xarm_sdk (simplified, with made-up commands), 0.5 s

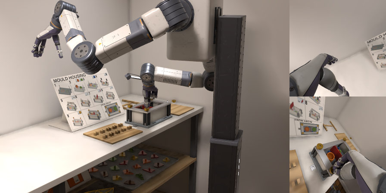R 355 -294 125, 0 0 -100, 24 -97 0, 0, tips 15 42 124, 24 51 126, 6 50 125, -10 41 61, -22 40 55. L 671 100 427, 0 0 -100, -100 5 0, 96, tips 15 12 123, 21 -106 124, 4 -106 125, -13 -107 122, -28 -104 102. Base. Camera -331 1526 666, 35 -90 -25, -93 -36 0
right.set_servo_cartesian([354.6, -294.5, 125.1, -180.0, 0.2, 13.7])
right.set_gripper_position(0)
right.move_thumb(15.2, 41.6, 124.5)
right.move_index(23.5, 50.7, 125.7)
right.move_middle(6.2, 50.1, 125.0)
right.move_ring(-10.0, 40.7, 61.3)
right.move_little(-21.6, 40.0, 55.3)
left.set_servo_cartesian([670.6, 100.4, 427.4, 180.0, 0.1, -92.8])
left.set_gripper_position(850)
left.move_thumb(15.0, 12.0, 123.1)
left.move_index(21.1, -105.6, 124.2)
left.move_middle(4.0, -106.2, 125.3)
left.move_ring(-12.6, -106.9, 121.5)
left.move_little(-28.2, -104.4, 102.2)
base.move(0.0, 0.0, 0.0)

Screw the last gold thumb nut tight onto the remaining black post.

right.set_servo_cartesian([354.5, -294.5, 125.1, -180.0, 0.2, 13.7])
right.set_gripper_position(290)
right.move_thumb(15.3, 22.5, 124.3)
right.move_index(23.9, 71.0, 124.9)
right.move_middle(6.2, 71.4, 124.8)
right.move_ring(-10.0, 39.7, 64.4)
right.move_little(-21.5, 39.0, 59.4)
